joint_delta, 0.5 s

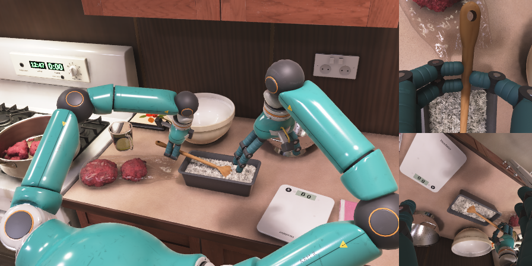R joints 3 126 72 102 -48 104 108, 363 -257 291, 21 14 -97, -57 82 0, 126, tips 0 -75 146, 12 74 147, -12 74 147. L joints 147 40 -109 82 -72 87 62, 570 82 100, 21 32 -92, 98 -6 21, 5, tips 0 12 129, 12 -10 130, -12 -9 130. Torso joints 392. Camera -362 -377 836, 78 31 -54, 33 -94 -6

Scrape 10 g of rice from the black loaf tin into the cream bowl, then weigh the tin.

L483548519533506451505495t500484490i500515490m500516490
